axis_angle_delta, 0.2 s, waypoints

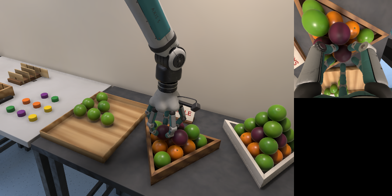R 633 -50 950, 0 0 -100, -81 58 0, 52, tips 0 -34 147, 32 -10 147, 20 27 146, -21 28 146, -32 -10 146. Base. Camera 194 -467 1404, 57 66 -49, 77 -64 4

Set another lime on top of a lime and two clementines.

position: 0.0 0.0 0.0; rotation: 0.13 -0.08 -0.99 0.5; gripper: 5.1; thumb: 0.0 0.0 0.0; index: 0.0 0.0 0.0; middle: 0.1 0.1 0.0; ring: 0.1 -0.1 0.0; little: 0.0 0.0 0.0
base: 0.1 0.0 0.0
